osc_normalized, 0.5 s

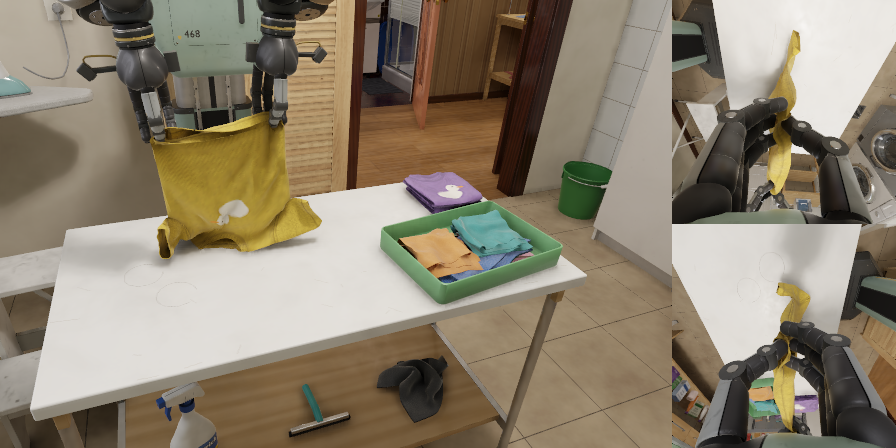R 508 -163 1072, 0 8 -100, -100 0 0, 0, tips 0 -4 142, 23 5 144, 0 13 146, -23 6 144. L 509 39 1081, 0 -10 -100, 100 5 -1, 1, tips 0 5 143, 23 -5 144, 0 -13 147, -23 -7 145. Base. Camera 1362 -164 1374, -80 32 -51, 35 94 3

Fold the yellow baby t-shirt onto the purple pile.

[-0.137, -0.004, 0.389, 0.000, 0.000, 0.000, 0.99, 0.000, 0.000, 0.000, 0.000, 0.000, 0.000, 0.000, 0.000, 0.000, 0.000, 0.000, 0.000, -0.127, -0.009, 0.395, 0.000, 0.000, 0.000, 1.00, 0.000, 0.000, 0.000, 0.000, 0.000, 0.000, 0.000, 0.000, 0.000, 0.000, 0.000, 0.000, 0.000, 0.000, 0.000]
